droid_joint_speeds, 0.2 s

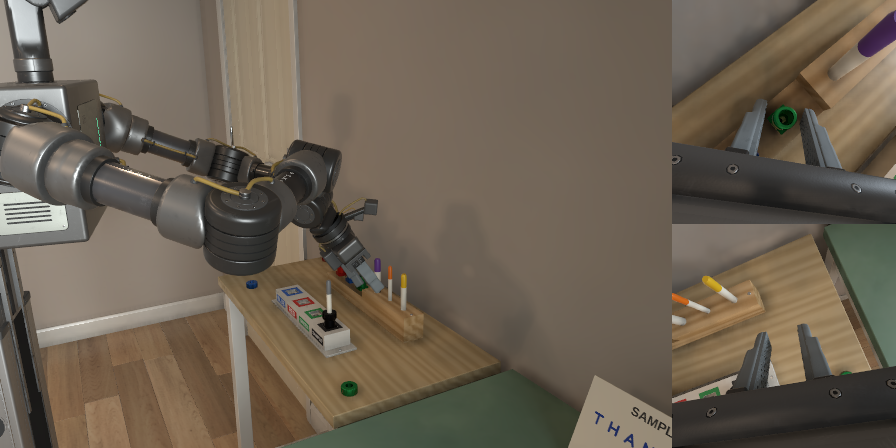R joints 70 36 -68 101 -80 -43 -40, 634 -236 173, 58 3 -82, 5 -100 0, 29. L joints 64 15 -75 66 -45 -24 -101, 696 41 66, 46 -38 -80, -65 -76 0, 36. Torso joints 784. Base. Camera 326 -1184 582, 23 93 -28, 97 -25 -2

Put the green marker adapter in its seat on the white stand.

[0.00, 0.00, 0.00, 0.00, 0.00, 0.00, 0.00, 0.73, 0.00, 0.00, 0.00, -0.01, 0.00, 0.01, -0.01, 0.83, 0.000, 0.000, 0.000, 0.00]
